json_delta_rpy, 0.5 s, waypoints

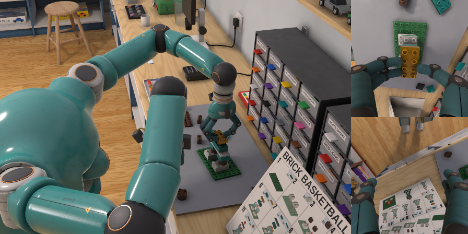R 366 -102 277, 0 1 -100, 9 100 1, 126, tips 0 -75 146, 12 74 147, -12 74 147. L 489 283 115, 0 1 -100, 91 41 0, 25, tips 0 21 130, 12 -21 130, -12 -21 131. Base. Camera 446 -827 955, -8 82 -57, 100 9 -1

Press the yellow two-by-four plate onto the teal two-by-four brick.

{"right": {"position": {"x": -0.1, "y": 0.0, "z": -0.1}}, "left": {"position": {"x": 0.8, "y": -3.1, "z": -5.9}, "rotation": {"roll": -1.0, "pitch": 0.9, "yaw": 0.0}, "grip": 0.08, "thumb": {"thumb_x": 0.0, "thumb_y": -7.0, "thumb_z": -3.3}, "index": {"index_x": 0.0, "index_y": 5.4, "index_z": -2.1}, "middle": {"middle_x": 0.0, "middle_y": 5.8, "middle_z": -2.3}}}
